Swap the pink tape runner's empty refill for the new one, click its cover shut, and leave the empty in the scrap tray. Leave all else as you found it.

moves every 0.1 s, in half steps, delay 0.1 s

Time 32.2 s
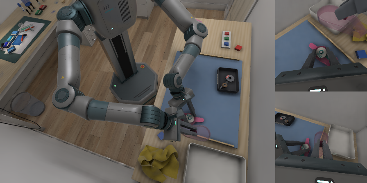C562 R538673287570571492488500401013e408623315 L542703309537580453421500439046e555653417

hold
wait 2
L501496502
L501490502
L501480502
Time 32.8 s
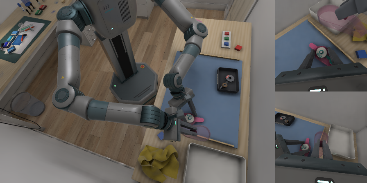C562 R538673287570571492488500401013e408623315 L542703309537580453421500439059e555653417

L499466502
R500498506 L502454506
R497506520 L513450517
R492518538 L532448532
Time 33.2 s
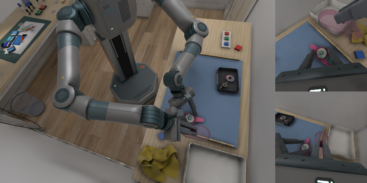C562 R538673287570571492488500401013e408623315 L542699309537580453421500439059e556651417

R485536571 L562444557
R481552601 L587440579
R478570619 L607440596
R478580619 L608442600
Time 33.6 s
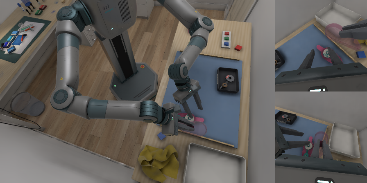C562 R536678295570570491488499401013e404625315 L549690316537580453421500439059e564647423

R483578592502500499500 L591452584
R489566562 L566464562
R492542531 L540478536
hold
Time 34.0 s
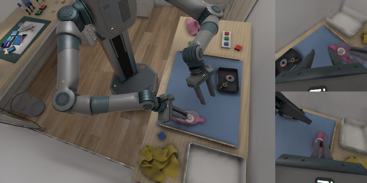C562 R533690310570570491488500401013e401633316 L564683330537580452421500439059e576644437

hold
R499500502
hold
hold
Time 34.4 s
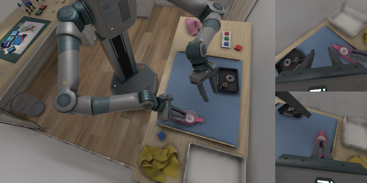C562 R533693312570570492488500401013e400635316 L567681332537580453421500439059e578643439

L499498502
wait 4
L496498501
hold
hold
hold
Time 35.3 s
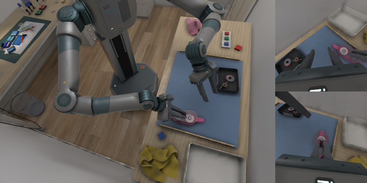C562 R533693312570570492488500401013e401635316 L567681331537580453421500439059e578643439

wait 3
R496506501500502500500
R496514499e504504501
R496518499
R496518501
R499514502
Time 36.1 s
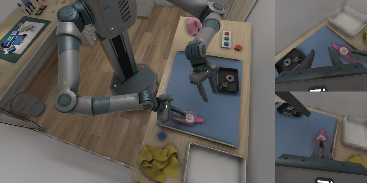C562 R532695311570571491487500401013e400635316 L566681331537580453421500439059e578643439

R499512502
R499508502498498501500
R497506503498496501500
R499502502
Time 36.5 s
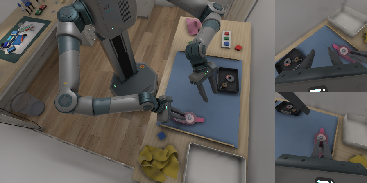C562 R532698311570571491487500401013e400636317 L566681331537580453421500439059e578643439

R501502502
R501500502500504500500
R501500502500508500500
R499500502
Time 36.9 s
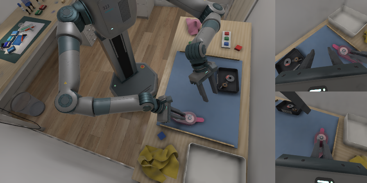C562 R532698311571570492489500401013e400637317 L566681331537580453421500439059e578643439

R497502503
R497506503
R499514502501498502500
R499524502
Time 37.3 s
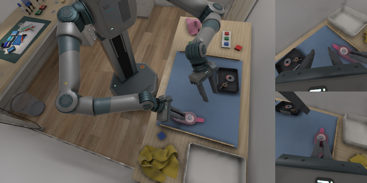C562 R532698311571570489486500401013e400638317 L566681331537580453421500439059e578643439

R499536502
R499542502
R499544502
R499544502
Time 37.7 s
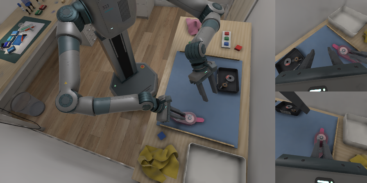C562 R532698311572569490486500401013e400638317 L566681332537580452421500439059e578643439

R499542502
R499528502
R499514502e512490499
R499502502
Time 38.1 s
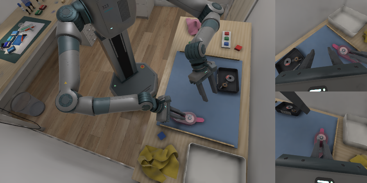C562 R532698311572568490487499401013e400639317 L566681332537580453421500439059e578643438

R499492502
R499488502
R499484502
hold
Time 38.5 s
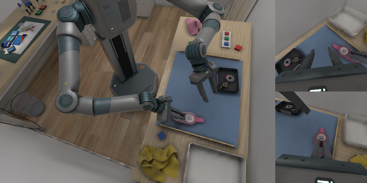C562 R532698311571570490487500401013e400637317 L567682331537580453421500439059e578643439

hold
hold
hold
hold
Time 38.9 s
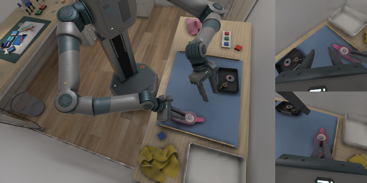C562 R532697311570571490487500401013e401636317 L566681331537580453421500439059e578643439

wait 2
R499502502
R499506502
R499508502
R499508502
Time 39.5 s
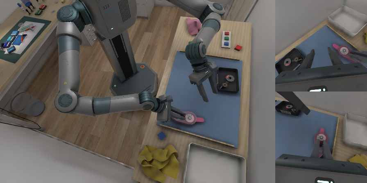C562 R532697311570571490487500401013e401636317 L566681331537580453421500439059e578643439

hold
R499502502500500500525
hold
hold
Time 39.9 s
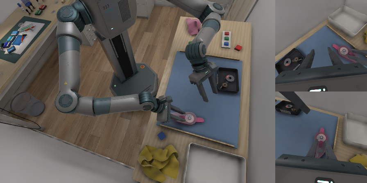C562 R532698311570570490487500401038e400637317 L566681331537580453421500439059e578643439

hold
R501496504
R499490504
R499480504
R499466502
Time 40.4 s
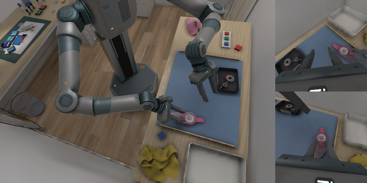C562 R532698311570571490487500401038e401637317 L567681331537580453421500439059e578643439

R499456502500500500532
R497448503
R492440509e496466493
R482420516e483454490
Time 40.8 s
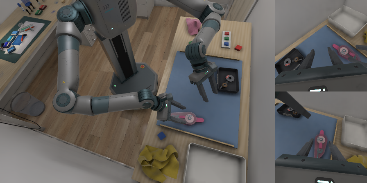C562 R532691312570571490487500401070e400634316 L566681331537580453421500439059e578643439

R472398525e472444489
R465384529e470436490
R463384531
R470404525
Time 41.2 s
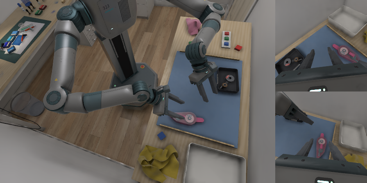C562 R528676315570571490486500401070e396626315 L566681331537580453421500439059e578643439

R479428521500498500500
R487458512
hold
hold
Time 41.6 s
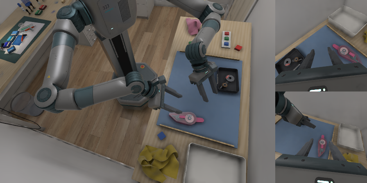C562 R524665317570571491487500401070e393619314 L567681331537580453421500439059e578643439

hold
hold
hold
hold
